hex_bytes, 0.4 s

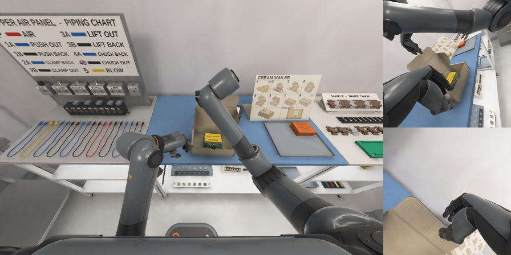R 137 342 517, 24 91 34, 7 -36 93, 26, tips 17 25 124, 25 68 125, 6 68 124, -14 68 121. L -40 463 273, 16 98 14, -74 21 -64, 21, tips 17 -28 124, 25 -65 125, 6 -66 125, -14 -66 121. Base. Head 0 49. Camera 1516, 0 75 66, 100 0 0

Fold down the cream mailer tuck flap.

81A7DE8537FD7E57F9BA680080080080080080080080080080080080072F7B88297B0816853C0480181A8007FD7E97FF8007E87FF8017E6800800800800800800
